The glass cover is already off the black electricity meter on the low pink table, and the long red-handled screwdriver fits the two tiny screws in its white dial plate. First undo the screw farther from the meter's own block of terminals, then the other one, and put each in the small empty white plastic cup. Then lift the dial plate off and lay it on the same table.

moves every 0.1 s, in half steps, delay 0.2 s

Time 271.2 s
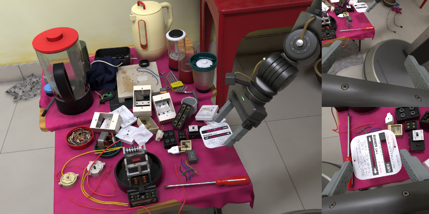C541 R526678422439579489482500598083e597573453 L496625316539549578590495458110e503551223

R500558500
R500538500
R501526498
R500520500
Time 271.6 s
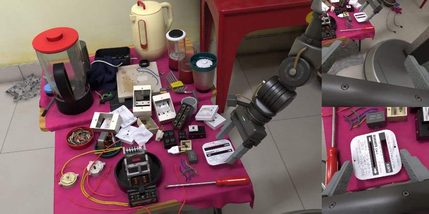C541 R527695423440579489482500598083e591583443 L495625316539549578590495458110e503551223

R498510499
R500504500
hold
hold
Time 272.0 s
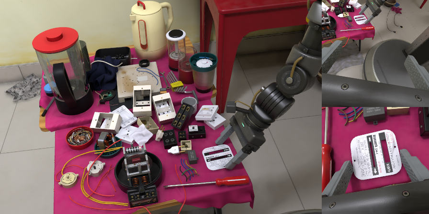C541 R526700423440579489482500598083e589585440 L495625316539549578590495458110e503551223

R500498500500500500515
hold
hold
R500500500
R500498500
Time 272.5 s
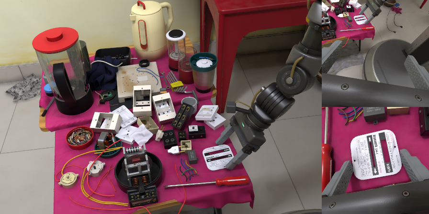C541 R527700423440579489482500598087e589585440 L495625316539549578590495458110e503551223

R500490500
R500478500
R502462501e526478523
R504448500500500500503
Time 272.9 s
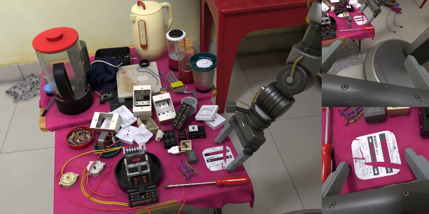C541 R526699423440579489482500598098e590585440 L495625316539549578590495458110e503551223

R515432502
R523424504500500500505
R527426505
R526434504
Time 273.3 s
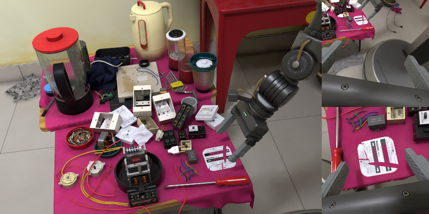C541 R528688423440580490482500598101e596578447 L495625316539549578590495458110e503552223

R519450504499500502500
R511470502
R504486500
R502496501
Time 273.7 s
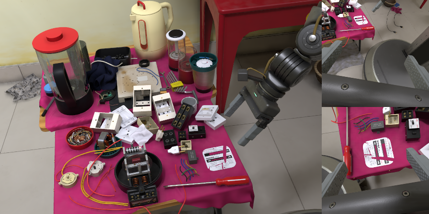C541 R533674424440580489482500598103e602568456 L496625316539549578590495458110e503551223

hold
hold
hold
hold
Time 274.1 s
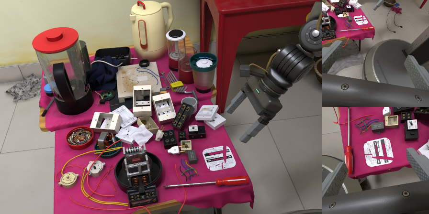C541 R534672424440579489482500598103e603566457 L495625316539549578590495458110e503551223

hold
hold
hold
hold
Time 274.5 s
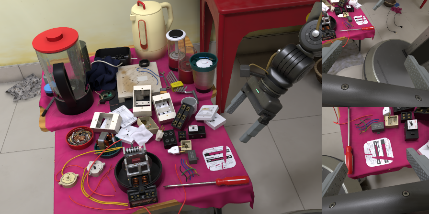C541 R534672424440579489482500598103e603566457 L495625316539549578590495458110e503551223

hold
hold
hold
hold
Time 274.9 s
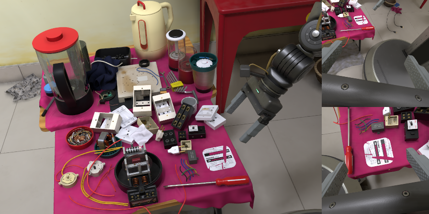C541 R534672424440579489482500598103e603566457 L495625316539549578590495458110e503551223

done
